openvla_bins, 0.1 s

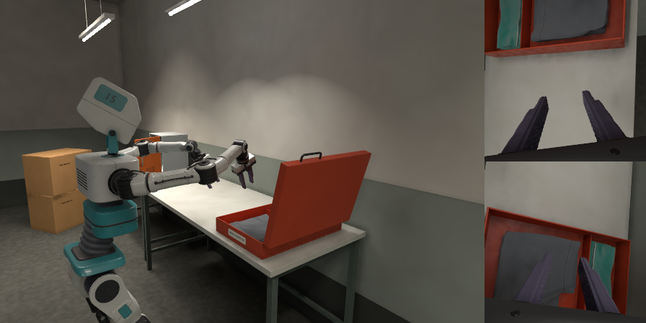R 29 118 1661, 16 74 65, 74 -53 42, 44. L -170 130 1840, 49 84 24, -61 52 -59, 58. Base. Camera 1512, 1 -98 -19

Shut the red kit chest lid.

129 118 118 136 138 133 88 118 125 130 130 128 129 127 128 128 128
